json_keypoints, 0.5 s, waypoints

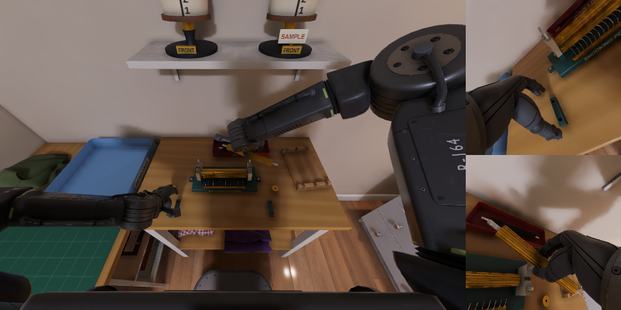R 517 -58 149, 1 -1 -100, 88 -47 1, 17, tips 12 24 104, 19 54 105, 6 54 105, -8 36 48, -18 35 43. L 371 222 43, 0 0 -100, -100 -10 0, 74, tips 13 4 104, 20 -83 105, 5 -83 105, -8 -33 56, -18 -33 50. Base. Head 0 49. Camera 132 1 587, 66 0 -75, 0 -100 0
{"right": {"points": [516.4, -57.0, 269.3, 500.7, -49.1, 149.1, 533.5, -66.6, 149.4], "thumb": [12.5, 23.9, 104.4], "index": [19.4, 53.6, 105.3], "middle": [5.9, 53.9, 105.0], "ring": [-8.2, 35.6, 47.7], "little": [-18.1, 34.6, 43.1]}, "left": {"points": [371.5, 221.9, 163.3, 324.3, 217.1, 43.5, 418.2, 226.3, 43.2], "thumb": [12.5, 4.3, 104.0], "index": [20.3, -82.6, 105.1], "middle": [5.3, -82.7, 104.7], "ring": [-8.4, -33.4, 55.6], "little": [-18.0, -33.1, 50.0]}, "base": [0.0, 0.0, 0.000], "head": [0.002, 0.852]}

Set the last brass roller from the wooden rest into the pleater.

{"right": {"points": [499.4, 32.6, 264.9, 488.4, 32.1, 144.9, 510.7, 31.5, 144.9], "thumb": [14.5, 43.2, 98.1], "index": [18.4, 43.7, 102.0], "middle": [5.1, 44.4, 100.9], "ring": [-8.2, 35.8, 47.6], "little": [-17.9, 34.6, 43.0]}, "left": {"points": [371.3, 221.8, 163.3, 324.2, 217.0, 43.5, 417.8, 226.2, 43.2], "thumb": [12.6, 4.9, 104.0], "index": [20.2, -82.8, 105.1], "middle": [5.2, -82.1, 104.6], "ring": [-8.4, -33.8, 55.2], "little": [-17.8, -33.1, 50.1]}, "base": [0.2, 0.0, 0.000], "head": [0.004, 0.851]}
